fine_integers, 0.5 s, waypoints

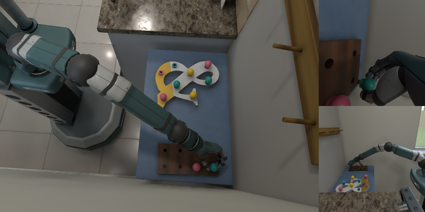R 837 -303 56, 33 -69 -64, 90 44 0, 26, tips 15 26 124, 24 67 125, 7 67 125. Base. Camera 633 -366 895, -5 31 -95, 99 16 0
83703,-30334,5645,12366,19810,-5843,2587,1459,2637,12409,2405,6707,12487,678,6742,12533,0,0,0

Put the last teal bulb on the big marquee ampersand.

80129,-22968,10659,11613,20116,-5462,1106,1499,3081,12316,2388,6589,12456,660,6494,12416,-3,0,-2
